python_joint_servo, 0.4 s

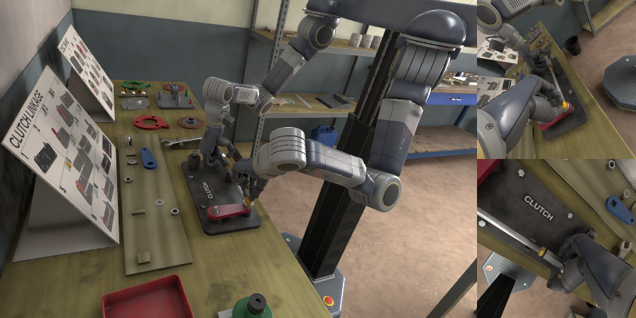R joints 2 35 -38 77 23 -107 37, 421 -39 30, -64 2 -77, 77 -1 -64, 18, tips 17 24 106, 17 69 108, 6 44 74, -10 40 65, -22 39 57. L joints 42 30 -39 87 60 -106 -77, 434 182 74, 1 -3 -100, 1 100 -3, 3, tips 15 -38 124, 24 -56 125, 6 -56 125, -10 -40 66, -22 -40 59. Torso joints 659. Base. Camera 741 694 527, -38 -77 -51, -92 36 15
right.servo_j([0.038, 0.608, -0.655, 1.344, 0.402, -1.865, 0.653])
right.gripper.move(0.018)
right.move_thumb(0.017, 0.024, 0.106)
right.move_index(0.017, 0.069, 0.108)
right.move_middle(0.006, 0.044, 0.074)
right.move_ring(-0.010, 0.040, 0.065)
right.move_little(-0.022, 0.039, 0.057)
left.servo_j([0.729, 0.526, -0.680, 1.527, 1.054, -1.844, -1.352])
left.gripper.move(0.003)
left.move_thumb(0.015, -0.038, 0.124)
left.move_index(0.024, -0.056, 0.125)
left.move_middle(0.006, -0.056, 0.125)
left.move_ring(-0.010, -0.040, 0.066)
left.move_little(-0.022, -0.040, 0.059)
torso.move(0.659)
base.move(0.000, 0.000, 0.000)

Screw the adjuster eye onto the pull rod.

right.servo_j([0.036, 0.632, -0.649, 1.351, 0.401, -1.873, 0.653])
right.move_middle(0.006, 0.044, 0.073)
right.move_ring(-0.010, 0.040, 0.066)
right.move_little(-0.022, 0.039, 0.059)
left.servo_j([0.725, 0.521, -0.689, 1.501, 1.039, -1.830, -1.363])
left.gripper.move(0.014)
left.move_middle(0.006, -0.078, 0.132)
left.move_little(-0.021, -0.040, 0.059)
torso.move(0.658)
